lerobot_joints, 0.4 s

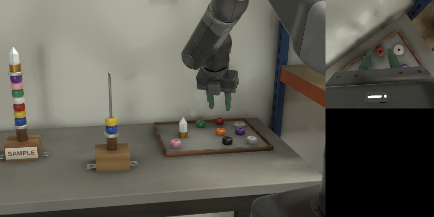R joints 5 71 58 -30 34 -118, 784 -177 69, 31 -30 -90, -69 -72 0, 39. Torso joints 527. Camera -311 465 465, 88 -37 -31, -38 -92 0
{"j1.pos": 4.6, "j2.pos": 71.3, "j3.pos": 58.0, "j4.pos": -29.8, "j5.pos": 33.8, "j6.pos": -118.1, "grip.pos": 35, "t1.pos": 527.2}

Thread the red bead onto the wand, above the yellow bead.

{"j1.pos": 4.8, "j2.pos": 73.2, "j3.pos": 56.9, "j4.pos": -30.3, "j5.pos": 33.0, "j6.pos": -117.6, "grip.pos": 35, "t1.pos": 527.1}
